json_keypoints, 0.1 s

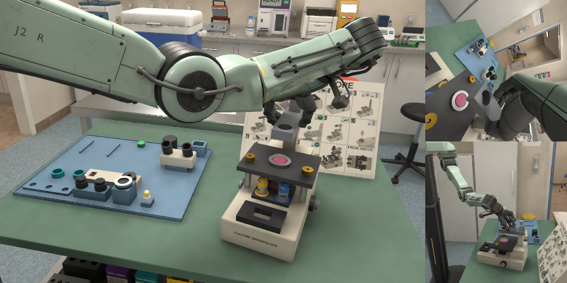R 518 -566 246, 45 -19 -87, 40 92 0, 44, tips 20 21 149, 31 84 150, 8 84 150, -13 52 67. Camera -233 -367 561, 89 -2 -45, -1 -100 3
{"arm": {"points": [464.4, -542.9, 350.5, 505.5, -595.4, 245.8, 531.1, -537.0, 245.9], "thumb": [19.6, 21.5, 148.6], "index": [31.0, 84.4, 150.3], "middle": [8.0, 84.4, 149.7], "ring": [-13.5, 52.0, 67.2]}}

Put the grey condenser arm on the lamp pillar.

{"arm": {"points": [464.3, -543.1, 348.3, 508.5, -589.0, 243.7, 528.1, -544.1, 243.8], "thumb": [21.6, 53.8, 140.3], "index": [29.2, 67.3, 146.1], "middle": [7.3, 69.1, 144.6]}}
